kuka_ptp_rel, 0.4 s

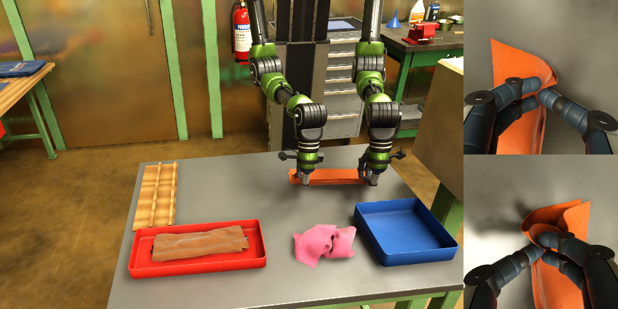R joints -18 21 72 -6 -78 -160, 551 -62 888, -39 2 -92, -92 3 39, 0, tips 0 -6 142, 12 6 144, -12 7 145. L joints -10 19 76 -4 -78 -167, 557 136 889, -39 -2 -92, 92 5 -39, 0, tips 0 6 141, 12 -8 144, -12 -8 144. Torso joints 733. Base. Camera 1450 -241 1560, -84 -4 -54, -3 100 -4

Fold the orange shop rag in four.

R: PTP_REL {A1 0.67, A2 3.76, A3 -7.79, A4 0.66, A5 2.37, A6 -0.45}
L: PTP_REL {A1 0.39, A2 3.62, A3 -7.20, A4 0.52, A5 1.90, A6 -0.24}
